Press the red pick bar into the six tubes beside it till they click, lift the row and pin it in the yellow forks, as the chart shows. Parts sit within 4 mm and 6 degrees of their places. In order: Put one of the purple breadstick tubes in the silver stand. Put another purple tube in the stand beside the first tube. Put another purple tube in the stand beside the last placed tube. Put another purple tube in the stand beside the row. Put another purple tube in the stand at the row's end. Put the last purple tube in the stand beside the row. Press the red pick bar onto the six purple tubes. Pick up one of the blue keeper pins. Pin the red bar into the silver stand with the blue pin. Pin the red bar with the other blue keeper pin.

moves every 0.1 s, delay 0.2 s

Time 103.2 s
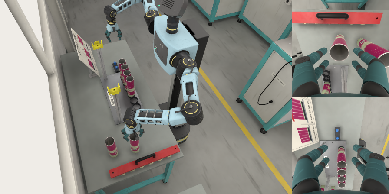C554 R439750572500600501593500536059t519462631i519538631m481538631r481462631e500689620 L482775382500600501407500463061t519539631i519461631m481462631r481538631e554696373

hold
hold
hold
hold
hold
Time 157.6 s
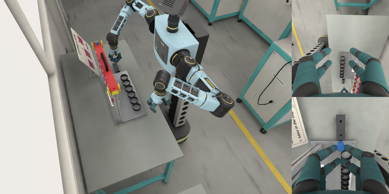C554 R438792555499600500593501536014t519486631i519516631m481507628r481494628e477702611 L517725398499600502407500463044t518530631i519470631m481470631r481531631e588697382

R520462449r500503499e475501482
R520462448t500508497i500486494m500496498r500504498e470499477
R519461448t500509497i500485494m500494498r500506498e468499474
R519461449m500494497r500506497e467500469
R519461449e466499464
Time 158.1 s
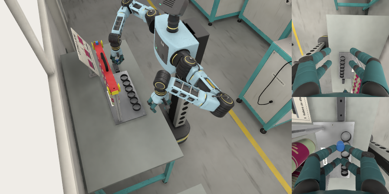C554 R446776533500600500593500536014t519485631i519515631m481507628r481494628e469703605 L517725398499600502407500463044t518530631i519470631m481470631r481531631e588697382

R520462449e465496457
R519462449
R519462450
R519462450
R519462450
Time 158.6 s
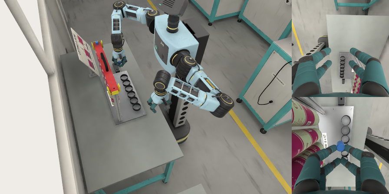C554 R454759511500600500593500536014t519485631i519515631m481507628r481494628e454702589 L517725398499600502407500463044t518530631i519470631m481470631r481531631e588697382

R520462449
R519461450
R520461450m500496498r500505498
R519462450
R519462450
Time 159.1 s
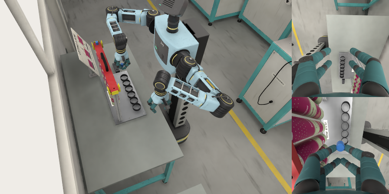C554 R462743489500600500593500536014t519485631i519515631m481507628r481494628e444696565 L517725398499600502407500463044t518530631i519470631m481470631r481531631e588697382

R519462451
R517462451e510474446
R511464449e515468450
R501467447e519468453
R488473446
